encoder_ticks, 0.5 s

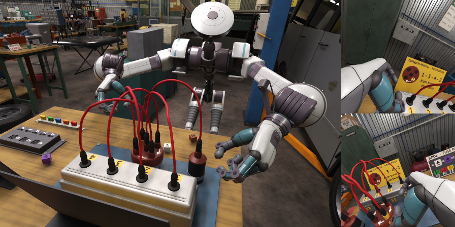R joints 101 56 -48 105 63 -56 84, 873 -218 197, 29 73 -62, 93 -37 0, 19, tips 25 30 133, 26 85 135, 9 54 93. L joints 117 34 -60 63 85 -47 53, 1063 146 203, 16 -80 -58, -98 -21 2, 17, tips 24 -32 133, 26 -84 135, 9 -54 92. Torso joints 281. Base. Camera 1450 140 536, -85 -25 -47, -29 96 2
3199,2688,1505,3242,2770,1413,2999,19,25,30,133,26,85,135,9,54,93,3374,2434,1360,2764,3017,1511,2649,17,24,-32,133,26,-84,135,9,-54,92,281,0,0,2048

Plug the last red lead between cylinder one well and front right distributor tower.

3204,2719,1527,3241,2818,1403,2965,17,24,32,133,26,85,135,9,54,93,3380,2456,1383,2761,3040,1481,2619,17,24,-32,133,26,-84,135,9,-54,92,281,0,0,2048
